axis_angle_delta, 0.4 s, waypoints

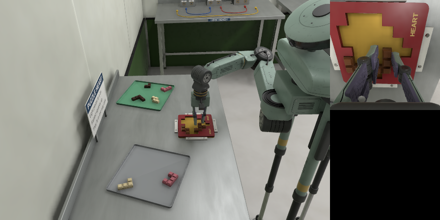R 526 -148 894, 2 -1 -100, -100 -2 -2, 24. Base. Camera 605 918 1712, 6 -81 -58, -100 -4 -5

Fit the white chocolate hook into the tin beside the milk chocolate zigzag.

position: 7.5 5.8 3.2; rotation: -0.26 -0.60 0.76 24.0; gripper: 4.9
base: 0.0 0.0 0.0
